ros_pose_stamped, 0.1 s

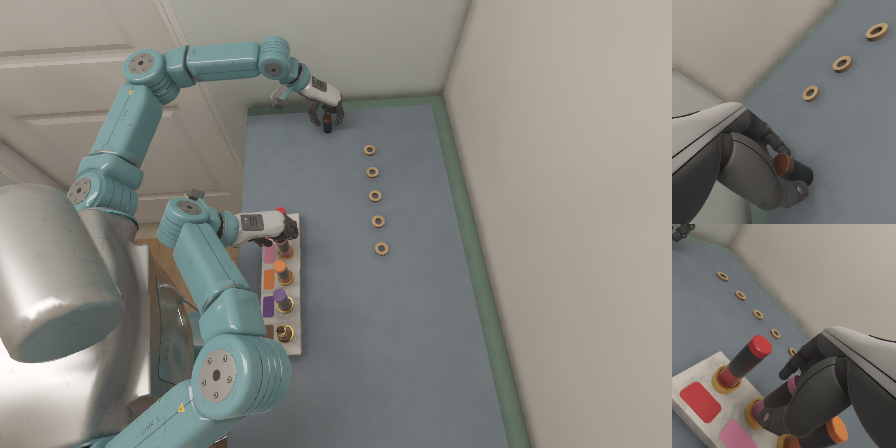R 440 119 87, 19 0 -98, 98 -1 19, 26, tips 15 18 124, 15 75 125, 6 43 69. L 614 442 45, 0 0 -100, -98 18 0, 20, tips 15 -22 124, 16 -71 126, 6 -43 74. Base. Camera 501 -217 799, 8 43 -90, 97 -24 -3
right_pose: {position: {x: 0.4398, y: 0.1186, z: 0.0865}, orientation: {x: 0.708, y: 0.700, z: 0.068, w: 0.066}}
right_gripper: {position: 0.0257}
right_thumb: {thumb_x: 0.0150, thumb_y: 0.0183, thumb_z: 0.1242}
right_index: {index_x: 0.0150, index_y: 0.0750, index_z: 0.1253}
right_middle: {middle_x: 0.0060, middle_y: 0.0428, middle_z: 0.0689}
left_pose: {position: {x: 0.6145, y: 0.4419, z: 0.0453}, orientation: {x: -0.641, y: 0.767, z: 0.000, w: 0.001}}
left_gripper: {position: 0.0205}
left_thumb: {thumb_x: 0.0150, thumb_y: -0.0219, thumb_z: 0.1241}
left_index: {index_x: 0.0156, index_y: -0.0715, index_z: 0.1259}
left_middle: {middle_x: 0.0065, middle_y: -0.0432, middle_z: 0.0743}
base: {forward: 0.0000, left: 0.0000, turn_left: 0.000}

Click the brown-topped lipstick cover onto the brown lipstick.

right_pose: {position: {x: 0.4395, y: 0.1186, z: 0.0784}, orientation: {x: 0.707, y: 0.702, z: 0.060, w: 0.059}}
right_gripper: {position: 0.0256}
right_thumb: {thumb_x: 0.0151, thumb_y: 0.0182, thumb_z: 0.1242}
right_index: {index_x: 0.0151, index_y: 0.0758, index_z: 0.1253}
right_middle: {middle_x: 0.0060, middle_y: 0.0430, middle_z: 0.0789}
left_pose: {position: {x: 0.6158, y: 0.4423, z: 0.0449}, orientation: {x: -0.641, y: 0.767, z: 0.000, w: 0.000}}
left_gripper: {position: 0.0141}
left_thumb: {thumb_x: 0.0150, thumb_y: -0.0269, thumb_z: 0.1241}
left_index: {index_x: 0.0146, index_y: -0.0645, index_z: 0.1248}
left_middle: {middle_x: 0.0056, middle_y: -0.0433, middle_z: 0.0740}
base: {forward: 0.0000, left: 0.0001, turn_left: 0.000}
